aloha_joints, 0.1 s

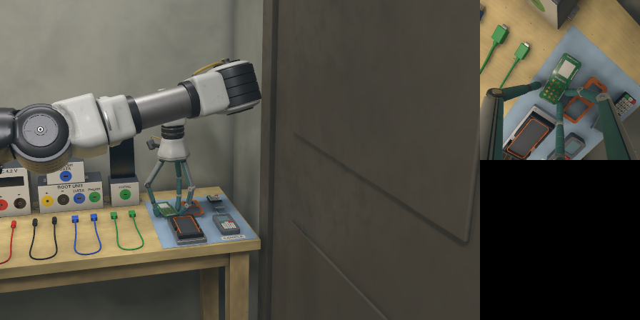R joints -23 104 16 93 -80 74 -92, 477 -512 816, 0 -2 -100, 15 -99 2, 45, tips 0 -51 199, 15 9 200, -15 9 200. Torso joints 248. Base. Camera -1049 -265 1407, 92 -26 -28, -27 -96 1
[-0.404, 1.808, 0.272, 1.615, -1.396, 1.289, -1.606, 0.26, 0.000, -0.051, 0.199, 0.015, 0.009, 0.200, -0.015, 0.009, 0.200, 0.248, 0.000, 0.000, 0.000]

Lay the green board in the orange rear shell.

[-0.406, 1.807, 0.277, 1.621, -1.400, 1.291, -1.580, 0.26, 0.000, -0.051, 0.199, 0.015, 0.009, 0.200, -0.015, 0.009, 0.200, 0.248, 0.000, 0.000, 0.000]
